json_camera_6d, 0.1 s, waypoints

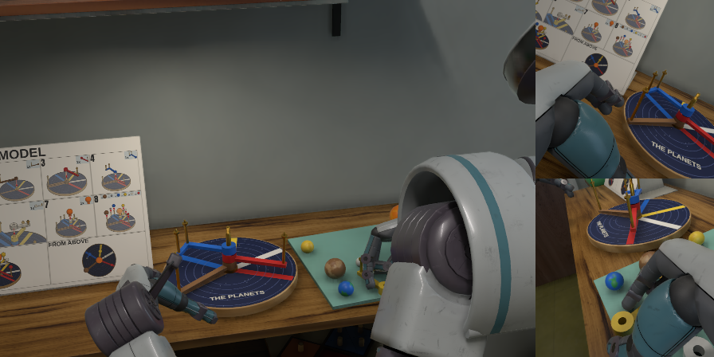R 236 207 1328, -24 94 -26, -92 -13 36, 23, tips 22 28 153, 22 88 155, 9 54 92. L -152 207 1158, 53 32 79, 72 32 -61, 119, tips 21 14 152, 30 -130 154, 6 -130 154. Base. Camera 757, -2 -91 -40
{"right": {"position": [0.236, 0.207, 1.328], "rotation": [-0.307, -0.325, -0.895, -0.922, -0.132, 0.365], "gripper": 0.023, "thumb": [0.022, 0.028, 0.153], "index": [0.022, 0.088, 0.155], "middle": [0.009, 0.054, 0.092]}, "left": {"position": [-0.152, 0.207, 1.158], "rotation": [0.445, -0.894, 0.060, 0.722, 0.318, -0.615], "gripper": 0.119, "thumb": [0.021, 0.014, 0.152], "index": [0.030, -0.130, 0.154], "middle": [0.006, -0.130, 0.154]}, "base": [0.000, 0.000, 0.000]}

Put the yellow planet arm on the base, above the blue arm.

{"right": {"position": [0.235, 0.208, 1.328], "rotation": [-0.308, -0.324, -0.894, -0.922, -0.132, 0.365], "gripper": 0.024, "thumb": [0.021, 0.028, 0.153], "index": [0.022, 0.089, 0.155], "middle": [0.009, 0.054, 0.092]}, "left": {"position": [-0.151, 0.207, 1.158], "rotation": [0.445, -0.894, 0.060, 0.722, 0.318, -0.615], "gripper": 0.119, "thumb": [0.021, 0.013, 0.152], "index": [0.030, -0.130, 0.154], "middle": [0.006, -0.130, 0.154]}, "base": [0.000, 0.000, 0.000]}
